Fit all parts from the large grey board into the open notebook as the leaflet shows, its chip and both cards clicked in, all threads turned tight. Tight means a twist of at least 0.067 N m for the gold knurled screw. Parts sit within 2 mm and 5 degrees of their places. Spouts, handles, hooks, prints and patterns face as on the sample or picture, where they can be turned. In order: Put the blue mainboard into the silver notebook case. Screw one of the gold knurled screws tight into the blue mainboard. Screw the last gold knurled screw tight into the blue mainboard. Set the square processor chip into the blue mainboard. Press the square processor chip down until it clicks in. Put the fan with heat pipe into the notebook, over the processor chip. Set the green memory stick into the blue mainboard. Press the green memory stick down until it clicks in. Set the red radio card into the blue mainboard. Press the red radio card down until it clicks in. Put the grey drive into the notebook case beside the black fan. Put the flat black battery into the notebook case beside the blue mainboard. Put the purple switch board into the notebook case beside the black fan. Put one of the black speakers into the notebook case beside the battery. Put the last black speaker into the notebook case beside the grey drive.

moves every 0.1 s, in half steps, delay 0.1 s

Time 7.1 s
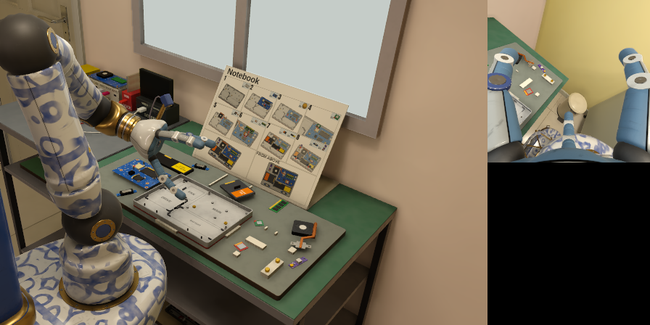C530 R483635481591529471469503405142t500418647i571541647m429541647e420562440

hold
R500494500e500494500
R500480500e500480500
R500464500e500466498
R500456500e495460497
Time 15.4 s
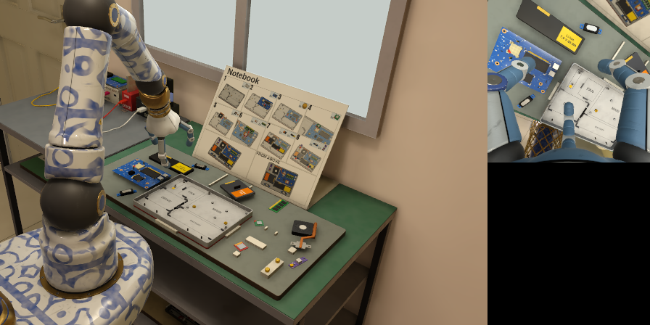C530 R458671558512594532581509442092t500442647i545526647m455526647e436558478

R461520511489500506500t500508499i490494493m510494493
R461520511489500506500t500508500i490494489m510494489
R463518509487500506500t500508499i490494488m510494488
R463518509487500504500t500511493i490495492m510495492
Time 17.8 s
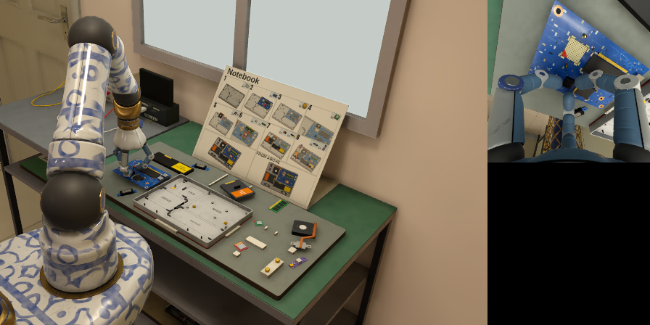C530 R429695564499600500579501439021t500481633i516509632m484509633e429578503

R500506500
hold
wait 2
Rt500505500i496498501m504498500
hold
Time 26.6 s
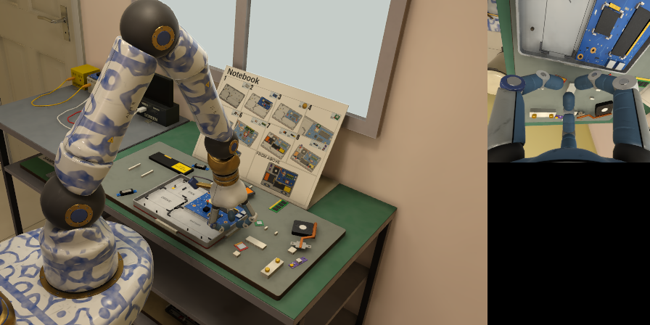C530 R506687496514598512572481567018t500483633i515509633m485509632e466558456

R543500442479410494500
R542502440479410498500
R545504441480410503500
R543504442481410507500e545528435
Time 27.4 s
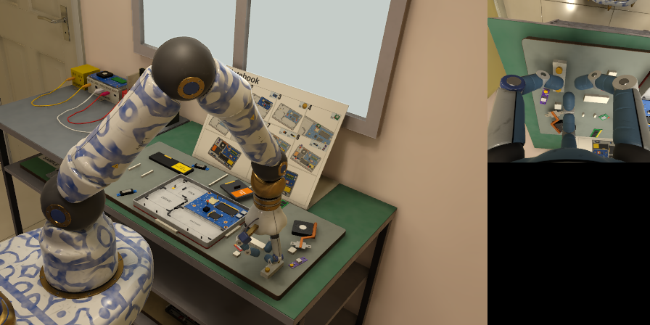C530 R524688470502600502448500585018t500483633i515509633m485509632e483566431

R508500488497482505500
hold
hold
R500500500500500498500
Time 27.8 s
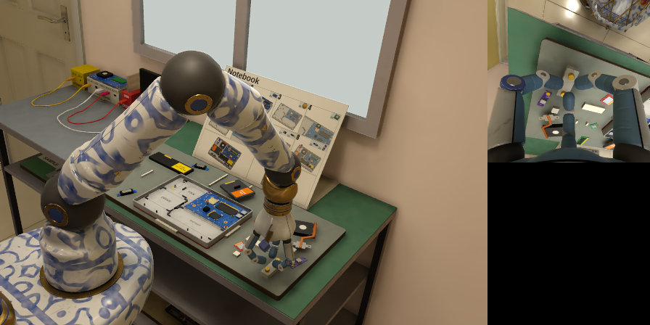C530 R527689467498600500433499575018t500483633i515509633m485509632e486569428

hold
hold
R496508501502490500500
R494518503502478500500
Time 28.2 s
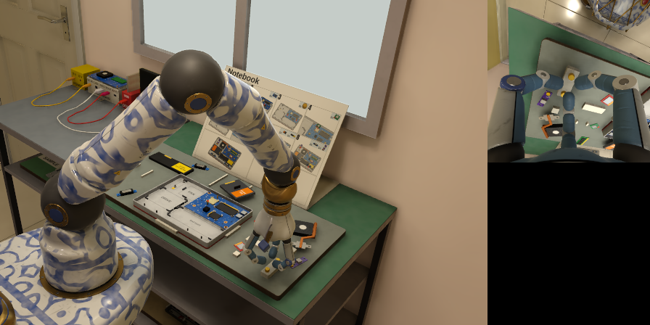C530 R527689467499600500433500575018t500483633i515509633m485509632e486569428

R496522503500478500500
R496526503500482500500
R496522501500488500500
R498514500
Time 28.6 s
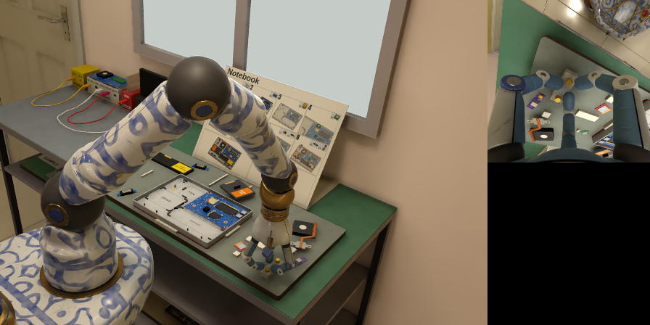C530 R526693468499600500423499564018t500483633i515509633m485509632e488571427

R498508500
R500502500
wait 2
Rt500503500i498498500m502499501
Rt500505500i496497500m504498501
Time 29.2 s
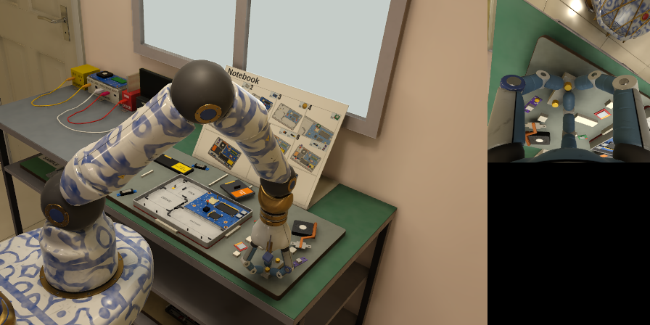C530 R526695468499600500421499562018t500483633i515509633m485509632e490572428

Rt500505500i496497500m504497500
Rt500505500i495497500m505497500
Rt500505500i495497500m505497500
Rt500500499i499500499m501499499
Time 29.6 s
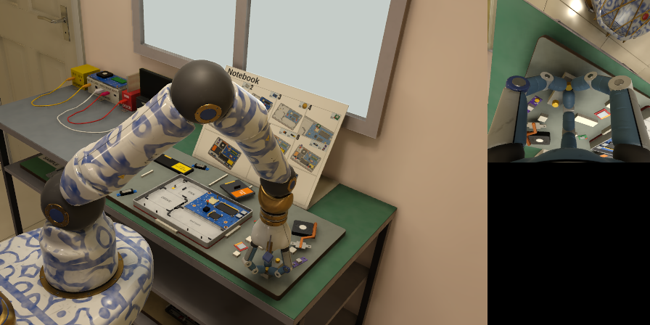C530 R526695468499600500421499562008t500488633i511506633m489506633e490572428

Rt500503497i496498496m505497496
Rt500506495i492495493m509495492
Rt500508495i489494492m511494491
hold
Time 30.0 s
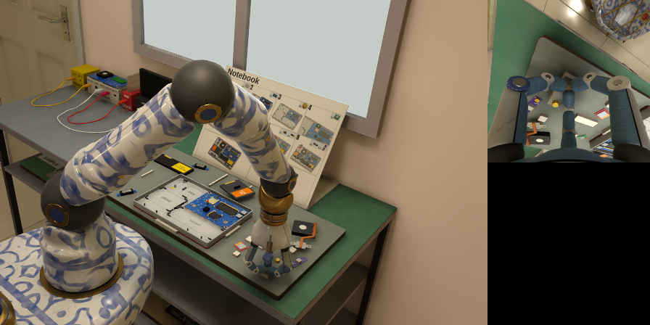C530 R526695468499600500421499562006t500489632i509505632m490506633e490572428

Rt500507495
R500496500
R500490500
R500488500
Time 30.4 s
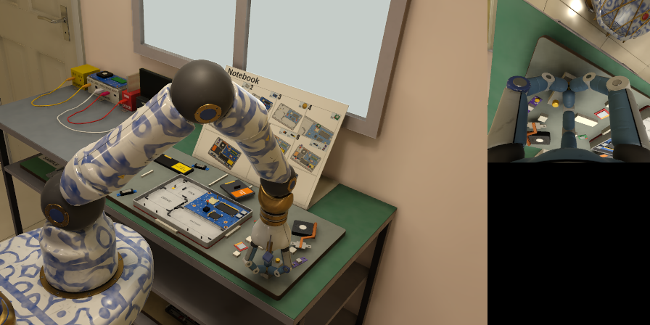C530 R526695468499600500421499562005t500490632i509505632m490506632e489572428

R500488500
R500486500
R500484500
R500488500
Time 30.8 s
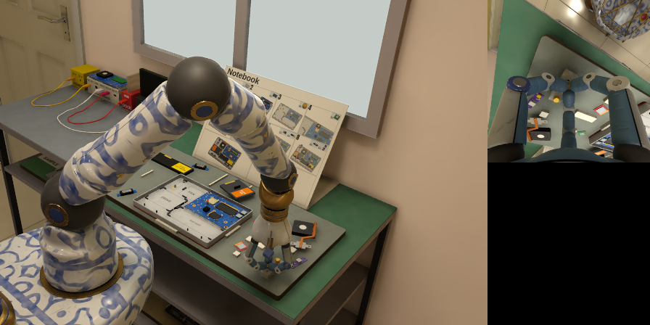C530 R526692468499600500421499562005t500490632i509505632m490506632e488571427

hold
hold
hold
R495488509500490500500
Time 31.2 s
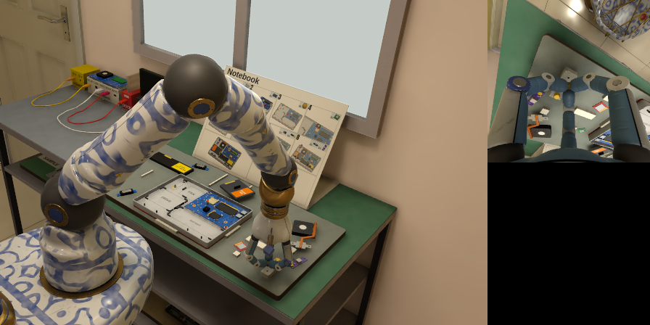C530 R526691468499600500421499562005t500490632i509505632m490506632e487570427

R488476522500476500500
R472478550500450500500
R458488574502422500500
R448494588500406500500
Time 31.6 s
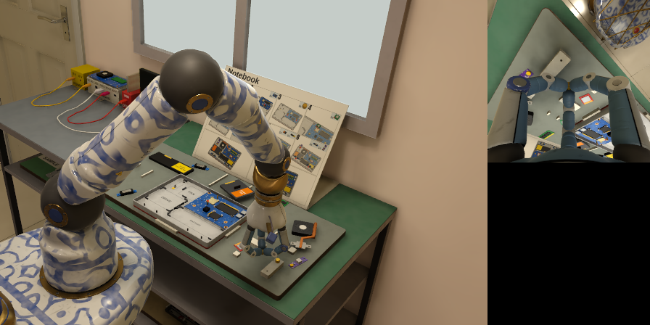C530 R521687476499600500407499537005t500490632i509505632m490506632e485568428

R446498595500400500500e525520526
R446500597500400500500e531528527
R448502594502400502500e533530535
R448506588502406502500e534532541
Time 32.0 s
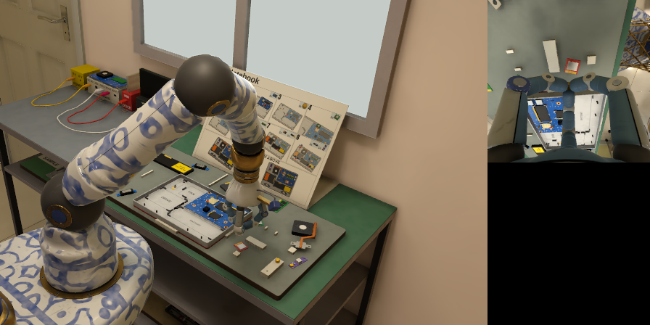C530 R509687496500600500408500462005t500490632i509505632m490506632e490572434

R453514579502418500500e532534545
R470524550500446500500e527532536
R486530523500474500500
R495520507
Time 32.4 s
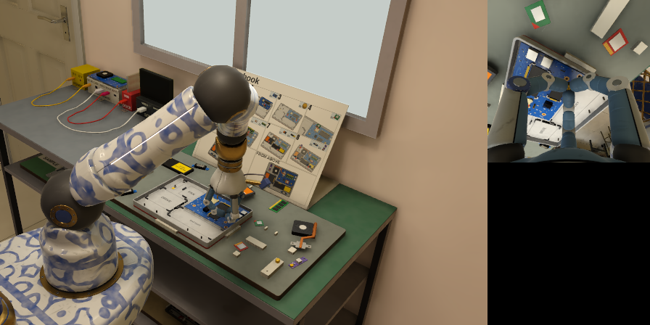C530 R501691510499600499439499421005t500490632i509505632m490506632e497579444

hold
hold
hold
R504500499
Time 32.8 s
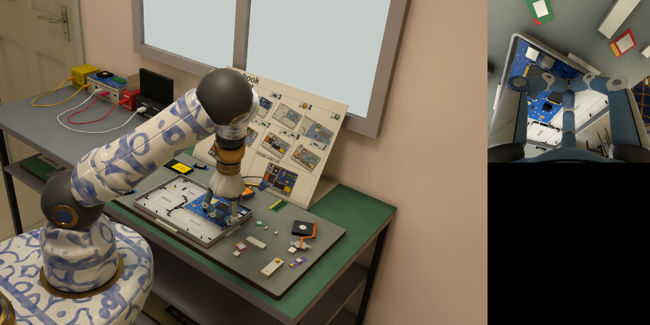C530 R500692510499600500441499420005t500490632i509505632m490506632e498581445

R504502499
hold
R502500500
hold
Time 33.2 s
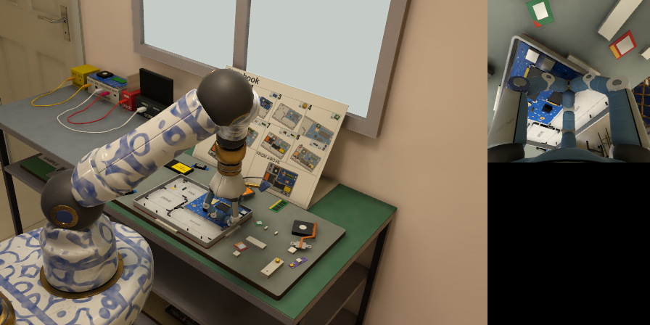C530 R501693510499600500441500420005t500490632i509505632m490506632e498581445

hold
R500502500500502500500
R500502500500504500500
R500504500
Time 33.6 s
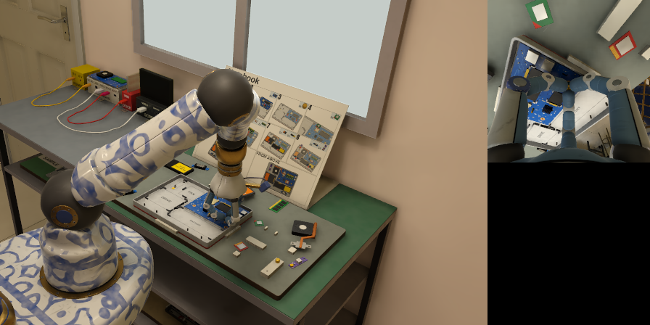C530 R501693510499600500440499420005t500490632i509505632m490506632e498581445

R498504500
R498504500
hold
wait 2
R498504498
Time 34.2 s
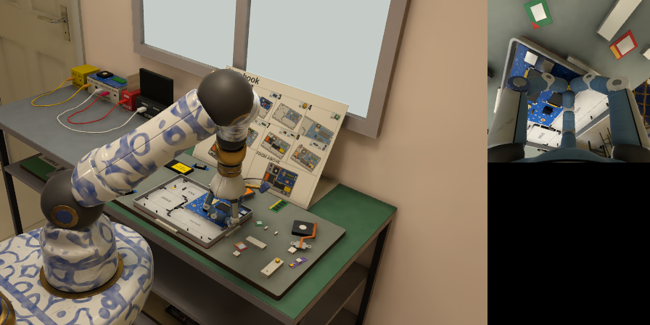C530 R501693510499600500439500421005t500490632i509505632m490506632e498581445

R500504498
hold
hold
R500504500
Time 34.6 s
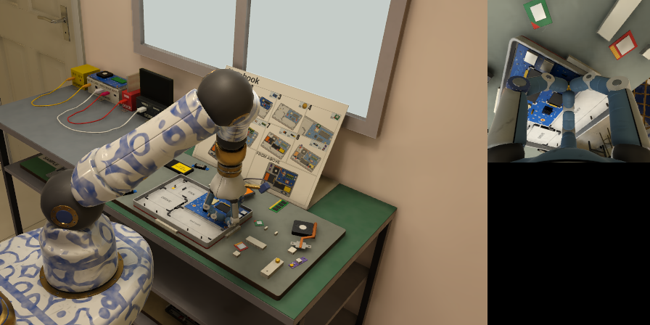C530 R501693510499600500439500421006t500489632i509505632m490506632e498581445

R500504502
hold
hold
R498506500
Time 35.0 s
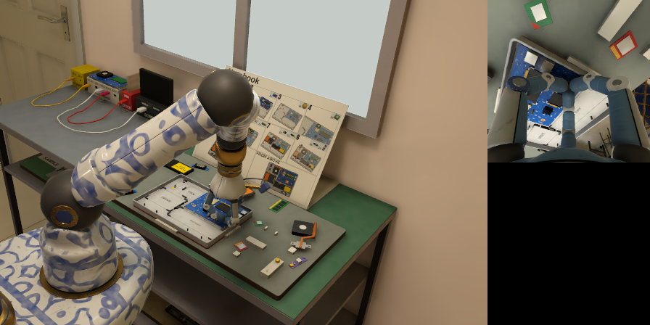C530 R501693510499600500439500421006t500490632i509505632m490506632e498582445

hold
hold
R500506500i491494493m510493493
hold
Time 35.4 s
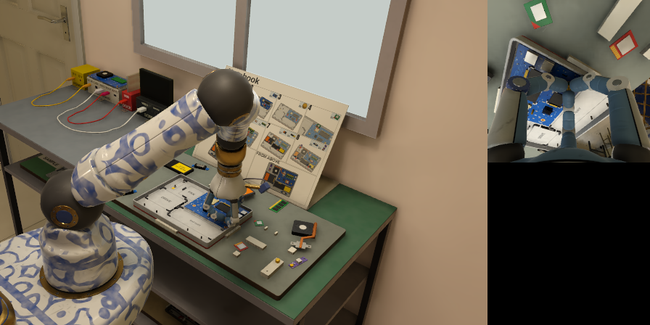C530 R501693510499600500439500421006t500489632i509505632m490506632e498582445

hold
R500506500500546500500
R498506500500590500500
R498504500500604500500
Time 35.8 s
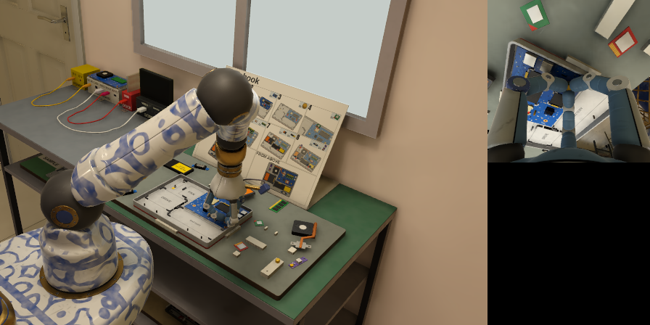C530 R501694510499600500429500430006t500489632i510505632m490506632e497580446

R500502500500606498500
R500500500500606498500
R500500500500606498500
R500500500500604498500e476484527
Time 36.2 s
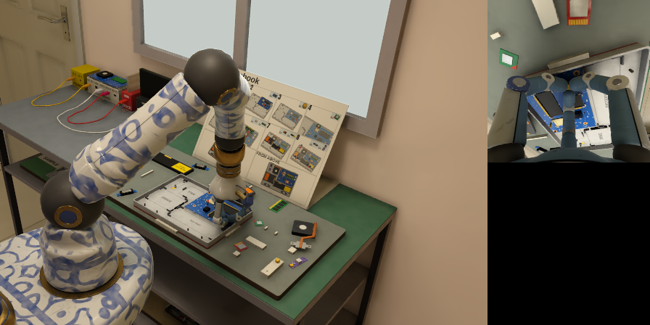C530 R501694510500600500400500503005t500489632i510504632m491506632e491575453

R500500500500604498500
R500500500500604500500
R500500500502604500500
R500500500502604498500i489496493m509492492
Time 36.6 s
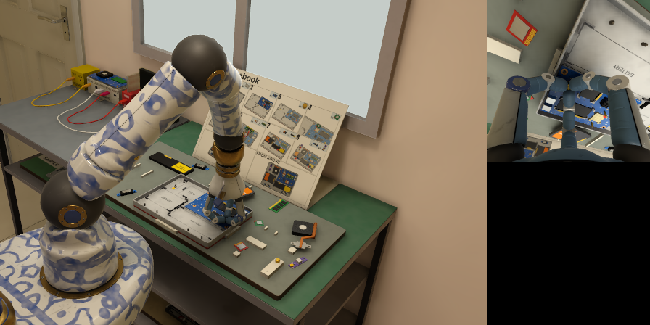C530 R500694510501600499433501574005t500489632i510504632m491506632e486571459

R500500500502604498500
R500500500502604500500
R500500500502604500500
R500500500500604498500
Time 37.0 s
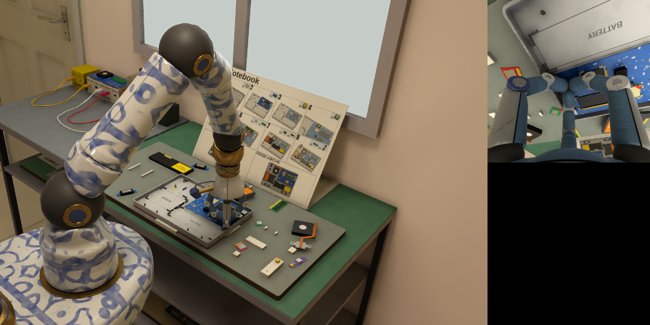C530 R500694510501600499507501600005t500489632i510504632m490506633e480568464

R500500500500604498500
R500500498502604500500
R500500498504604497500e482496515
R500500500502604498500
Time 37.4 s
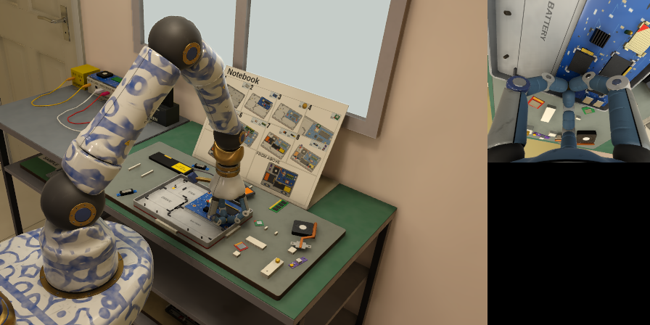C530 R500694510500600499577500564005t500489632i510504632m490506633e474567470

R500498500502604500500
R500498500502604498500
R500500498502602498500
R500500500502602498500t500507496i489497493m509492491
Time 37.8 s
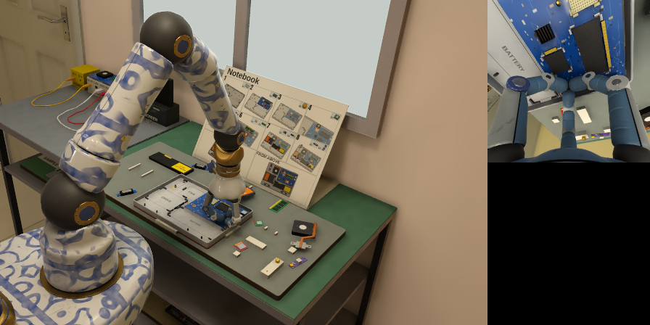C530 R500694510501600499599499489005t500489632i510504632m490505633e469566474

R500500500502604498500
R500500500502604498500
R500500500502604500500
R500500500502604500500
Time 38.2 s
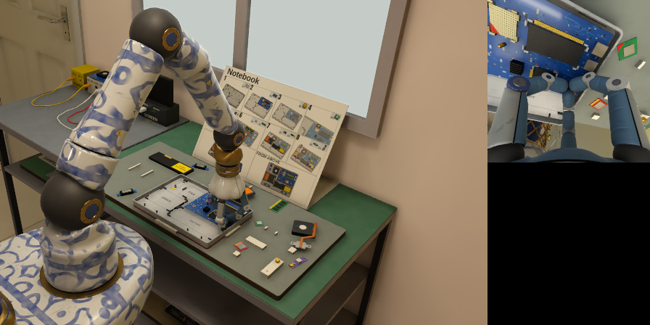C530 R500694510501600499561499421005t500490632i509504632m490505633e464566479

R500498500502602498500
R500498500502602498500e477504520
R500500500502604498500
R500500500500604498500
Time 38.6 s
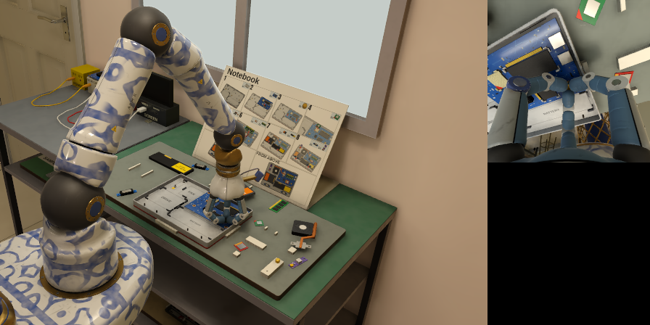C530 R500695511500600500486500401005t500489632i509504632m490505633e459567484

R500498500500596498500
R500498500502558500500
R500500500500520500500
hold
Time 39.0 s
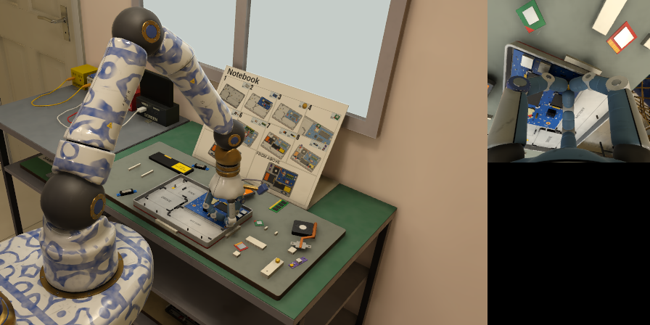C530 R500695511500600500429500430005t500489632i509504632m490505633e454569489

hold
Rt500505497i492498495m508494493
Rt500502499i497499498m503498498
Rt500499500i501500500m499500500
Rt500498500i501501500m499501500
Rt500498500i502501500m498501500
Rt500497500i502502500m498501500
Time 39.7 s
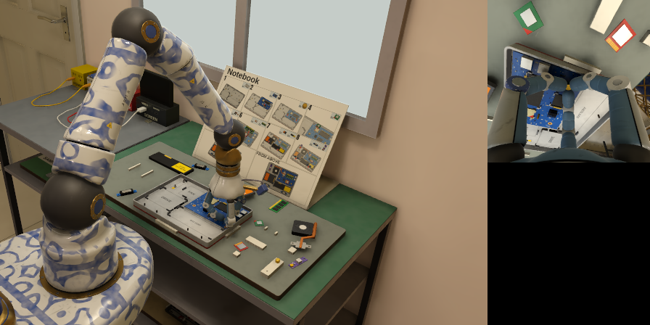C530 R500695511500600499427500431008t500488632i510505632m489506633e454569489

Rt500496500i503502500m497502500
Ri503502500
hold
hold
hold
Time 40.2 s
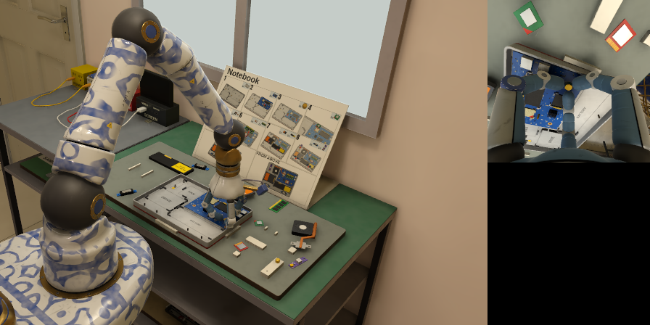C530 R500695511500600499428500431016t500484632i514507632m486508633e454569489

hold
R500498500500492500500
R500498500500456500500
R500498498500418500500e524488473
R500496498498400502500
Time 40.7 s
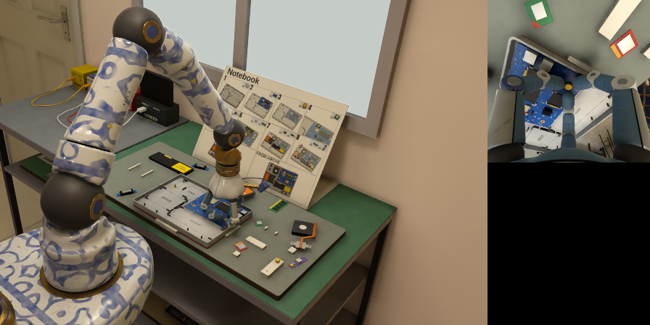C530 R500694511501600499446500416016t500484632i514507633m485508633e455569488

R500496500498396502500
R500498500498396502500
R500500500498396500500
R500500500498396500500
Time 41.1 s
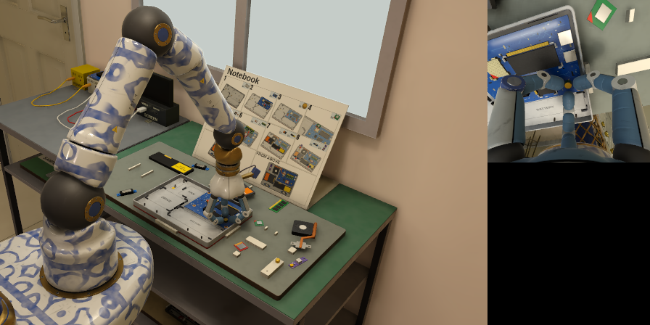C530 R500694510501600499522499403016t500484632i514507633m485508633e461567482

R500500500498396502500
R500500500498396502500
R500498500498396502500
R500498500498396502500
